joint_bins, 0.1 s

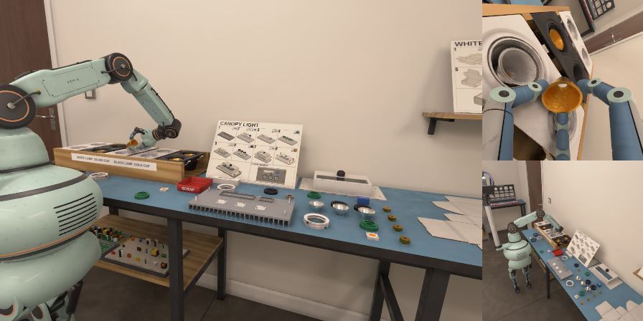R joints 105 63 79 71 86 -82, 39 -584 931, 92 -4 -38, 15 -87 46, 47, tips 0 -31 146, 26 15 146, -28 17 146. Torso joints 273. Base. Camera -854 478 1150, 28 -93 -22, -96 -29 3

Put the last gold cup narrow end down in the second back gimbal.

126 119 132 119 117 134 57 128 128 128 128 128 128 128 128 128 128 128 128 128
